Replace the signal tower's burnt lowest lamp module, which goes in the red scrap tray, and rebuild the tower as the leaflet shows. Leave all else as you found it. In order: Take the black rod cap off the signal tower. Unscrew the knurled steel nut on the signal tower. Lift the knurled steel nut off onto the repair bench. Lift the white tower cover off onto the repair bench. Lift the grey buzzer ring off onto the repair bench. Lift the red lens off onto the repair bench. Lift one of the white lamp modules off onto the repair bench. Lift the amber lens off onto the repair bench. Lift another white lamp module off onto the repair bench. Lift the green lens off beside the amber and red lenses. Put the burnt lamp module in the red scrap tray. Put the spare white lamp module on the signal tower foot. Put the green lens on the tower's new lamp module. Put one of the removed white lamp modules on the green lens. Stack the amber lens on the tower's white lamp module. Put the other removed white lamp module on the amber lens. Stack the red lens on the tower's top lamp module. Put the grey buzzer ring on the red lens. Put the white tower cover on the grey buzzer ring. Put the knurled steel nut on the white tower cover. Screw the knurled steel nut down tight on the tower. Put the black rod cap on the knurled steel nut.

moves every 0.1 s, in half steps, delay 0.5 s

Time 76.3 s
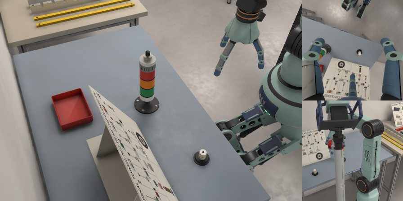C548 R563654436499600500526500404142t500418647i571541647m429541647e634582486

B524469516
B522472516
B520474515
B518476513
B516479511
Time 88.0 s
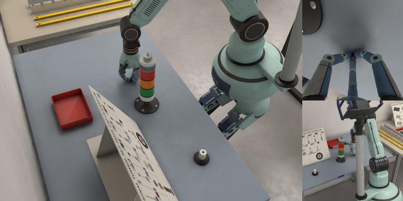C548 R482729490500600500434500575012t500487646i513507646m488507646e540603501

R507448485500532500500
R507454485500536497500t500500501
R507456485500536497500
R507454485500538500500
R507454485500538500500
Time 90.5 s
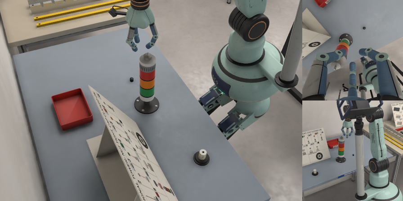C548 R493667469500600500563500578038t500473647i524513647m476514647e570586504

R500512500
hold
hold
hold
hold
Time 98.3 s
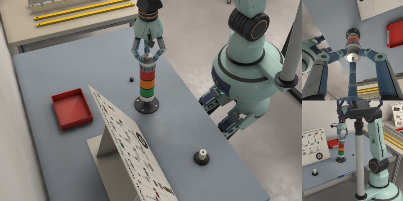C548 R499669457500600500413500549034t500475647i522512647m479512647e569587502

R500500500500612500500
R500500500501604498500
R500500500501566498500
R500500500500522500500
hold
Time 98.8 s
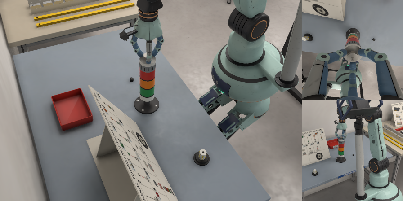C548 R499669457500600500499500600034t500475647i522512647m479512647e570587502

R500500500502500501500
hold
R500500500500500500500
Rt500507500i495497500m505497500
hold
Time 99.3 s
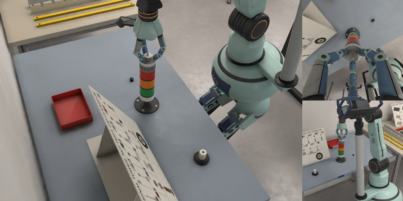C548 R499669457500600500565500576034t500475647i522512647m479512647e570587502

R500500500500498500500t500507500i495497500m505497500
R500500500500496500500t500502499i494497499m501499499
R500500500500490500500t500506497i494497497m506496497
R500502500500472500500t500512494i487492493m514492493
R500500500500448500500t500514493i485491491m517491491
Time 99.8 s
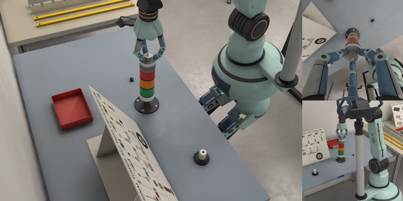C548 R499669457500600500565500576032t500476647i521512647m480512647e570587502

R500500500500420500500t500513494i486490492m516491492
R500500500500400500500
R500498500498390499500t500513494i486489492m516491491
R500498500498388499500t500515493i484488490m518490490
R500498500499388502500t500517493i482487489m520489489
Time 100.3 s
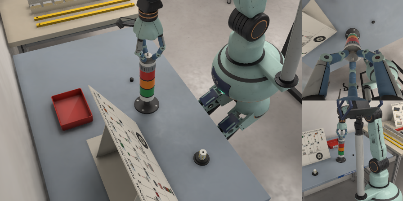C548 R499669457500600500556500583023t500481647i516510647m482510647e570587502

R500498500499388502500t500517492i482486488m521488488
R500498500498388499500
R500498500498388499500
R500498500499388502500
R500498500499388502500
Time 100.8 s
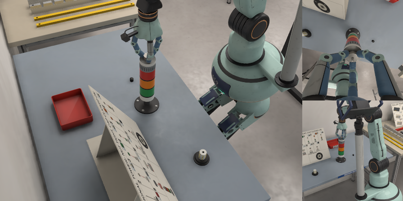C548 R499669457501600500480500598022t500481647i516510646m483510646e569587502

R500498500500388500500
R500498500500390500500
R500498500500388500500
R500498500500388500500
R500498500500390500500
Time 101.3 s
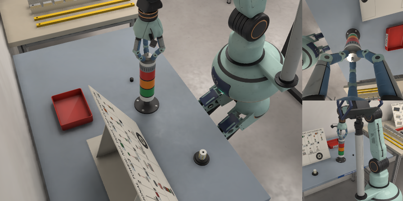C548 R499669457500600500402500522022t500482647i516510646m484510646e570587502

R500498500498386499500
R500498500498388499500
R500498500499388502500
R500498500499386502500
R500498500500390500500
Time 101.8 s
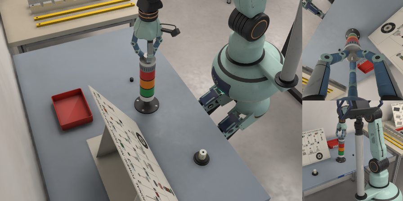C548 R499669457500600500431500427022t500482647i516510646m484510646e570587502

R500498500500388500500
R500498500500388500500
R500498500500390500500i482485488m519487488
R500498500498390499500
R500498500497388500500
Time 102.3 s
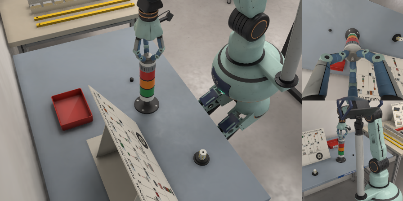C548 R499669457500600500519500402022t500481647i516510646m484510646e570587502

R500498500499398502500
R500498500500434500500
hold
Rt500515493i485487491m516489491
Rt500513494i488488492m513490492
